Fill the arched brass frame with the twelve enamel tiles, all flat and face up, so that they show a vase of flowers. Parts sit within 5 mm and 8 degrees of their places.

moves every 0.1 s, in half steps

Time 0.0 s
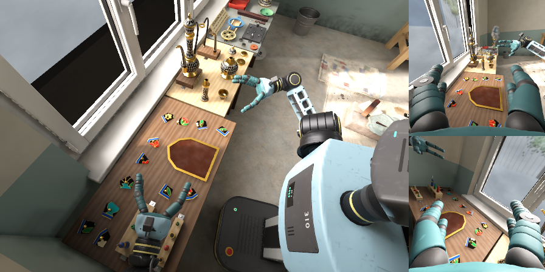C561 R546646381404507472471463589112t519434631i519566631m481566631r481434631e633671335 L479633285514507599599508485112t519566631i519434631m481434631r481566631e526674204

R501498497 L501498497
Re517486503
Re542464509
Re561442513
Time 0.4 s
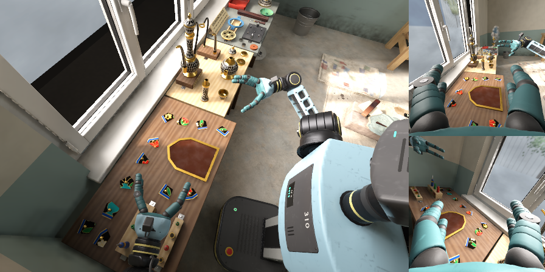C561 R546645381404507472471464589112t519434631i519566631m481566631r481434631e635669335 L479632285514507599599508485112t519566631i519434631m481434631r481566631e526674204

Re568428519 L504500498
Rt500501500i500499500m500499500r500501500e567420520
R493502499500502500500t500512500i500488500m500488500r500512500
R479508497499504498500
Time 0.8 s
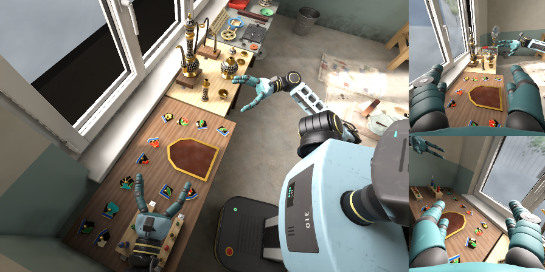C561 R546646381404507472471464589111t519437631i519563632m481563632r481437632e646658338 L479633285514507599599508485112t519566631i519434631m481434631r481566631e526674204

R454518491498510496500t500511500i500489500m500489500r500511500e483520501
R427526485497514493500t500510499i500490499m500490499r500510499e471534505
R403534481495520489500t500511500i500489500m500489500r500511500
R387540475494522487500t500511500i500489500m500489500r500511500
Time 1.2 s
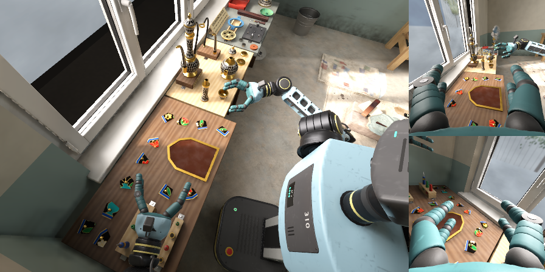C561 R533651379403511479477467591078t519454631i519548631m481548631r481452631e643661340 L479633285514507599599508485112t519566631i519434631m481434631r481566631e526674204

R379546468493526485500t500512500i500489500m500489500r500511500
R378548462492528484500t500512500i500489500m500489500r500511500e489458591
R387548456492528484500t500512500i500489500m500489500r500511500e484434618
R399544448491524486500t500512500i500489500m500489500r500511500e464466598
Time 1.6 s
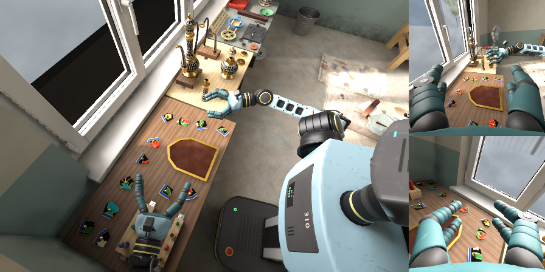C561 R513659374402520494488473596052t519468631i519536631m481536631r481464631e640656353 L479633285514507599599508485112t519566631i519434631m481434631r481566631e526674204

R408540444490520489500t500511500i500488500m500488500r500512500e433538540
R408542439490522487500t500505500i500488500m500488500r500511500
R403546435490526483500t500504500i500494500m500494500r500506500
R399550426489530481500i500498499m500498499r500502499
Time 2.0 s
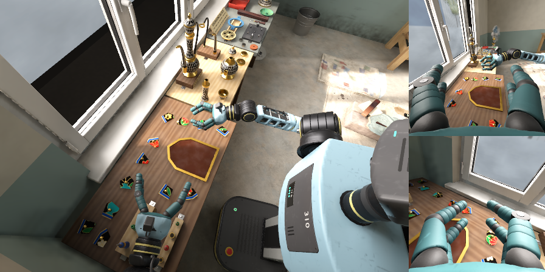C561 R498668365404527504498479598033t519476631i519525632m481525632r481475632e627667354 L479633285514507599599508485112t519566631i519434631m481434631r481566631e526674204

R401552416486530480500t500506499i500494498m500494498r500506498
R407552404485530478500t500501500i500498500m500498500r500502500
R416552396485528476500r500502500
R426552389485526476500e387536367
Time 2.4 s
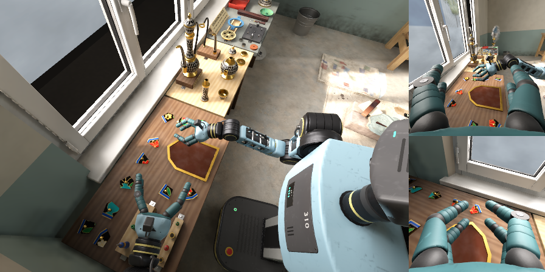C561 R483677351410540517513486598029t519478631i519523631m481523631r481477631e605684334 L479633285514507599599508485112t519566631i519434631m481434631r481566631e526674204

R435552385483526477500e404516370
R444554380483526477500e420500381 L502498499
R452552377483524477500e430492411
R461550375484524479500e437492450
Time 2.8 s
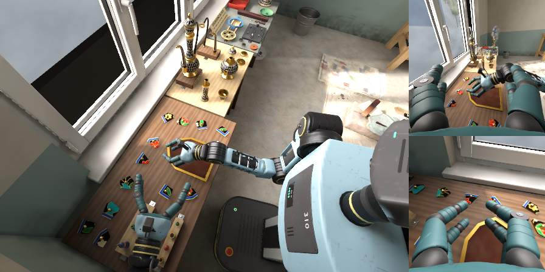C561 R475686334418551524524492597029t519478631i519523631m481523631r481477631e591685314 L479632285514507599599508485112t519566631i519434631m481434631r481566631e526674204

R469550376484522479500e438492480
R478548378484520481500e438494500
R484546386484518481500e436492510
R491542400486516484500e441492516
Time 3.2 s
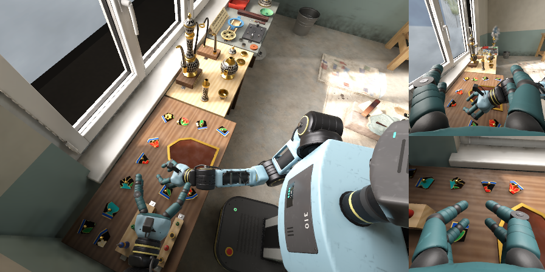C561 R470694314427562529535497594029t519478631i519523631m481523631r481477631e581684312 L479633285514507599599508485112t519566631i519434631m481434631r481566631e526674204

R496540420488514488500e448490520
R500536447491508491500e463494520
R502530471495504494500e477496517
R502520486e488498512
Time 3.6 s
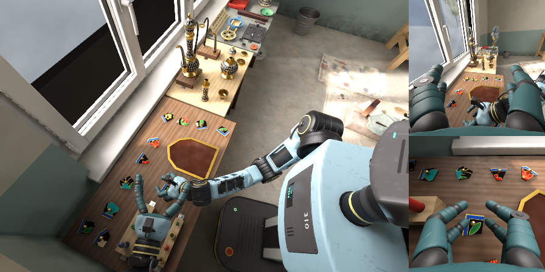C561 R469701303433568530541499591029t519478631i519523631m481523631r481477631e575683315 L479633284514507599599508485112t519566631i519434631m481434631r481566631e526674204

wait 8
R503498501
hold
hold
R500498500t500505500i500495500m500495500r500505500
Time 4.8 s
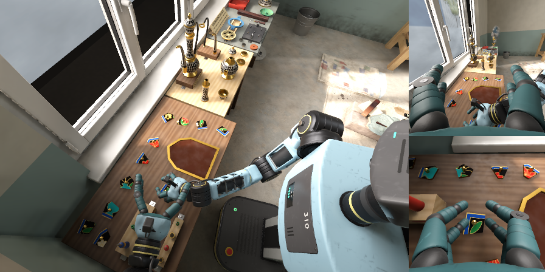C561 R470702302434569530541500591029t519478631i519523631m481523631r481477631e574683316 L479633284514507599599508485112t519566631i519434631m481434631r481566631e526674204

R496502497
R493514494i500495500m500495500
R493528494t500504499i500493498m500493498r500505499
R496538495t500501500i500499500m500499500r500501500
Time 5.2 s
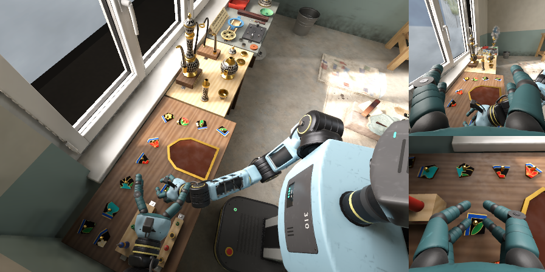C561 R469703302434569530541499591020t519482631i519518631m481518631r481482631e574682315 L479632284514507599599508485112t519566631i519434631m481434631r481566631e526674204

R499538498
R502532499
R502524499
hold
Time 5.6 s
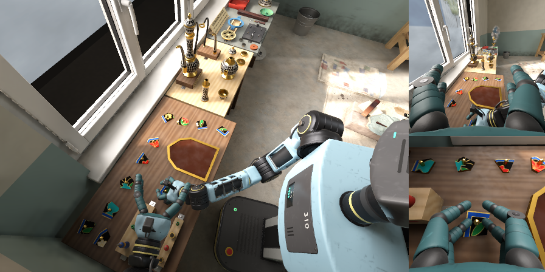C561 R468709301433568530541500591018t519483631i519517631m481517631r481483631e574683315 L479632284514507599599508485112t519566631i519434631m481434631r481566631e526674204

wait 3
R501504502r500499501
R501502502
hold
hold
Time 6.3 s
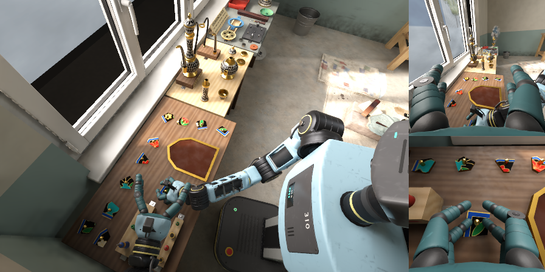C561 R468709301433568530540500591018t519483631i519517631m481518631r481483631e574683315 L479633284514507599599508485112t519566631i519434631m481434631r481566631e526674204

Rt500505500i500495500m500495500r500504501
R503500501r500505500
Rt500505500i500494500m500495500r500505500
Rt500506500i500494500m500495500r500506500
